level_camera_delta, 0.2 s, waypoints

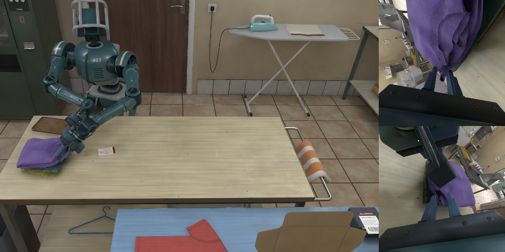R -601 1104 1366, -48 48 -73, -66 -75 -6, 24. L -591 1107 1224, -66 58 -48, 66 75 2, 24. Base. Camera 2050, 2 59 81, 100 -3 0

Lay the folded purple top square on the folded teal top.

R508499514 L513498505500500500500
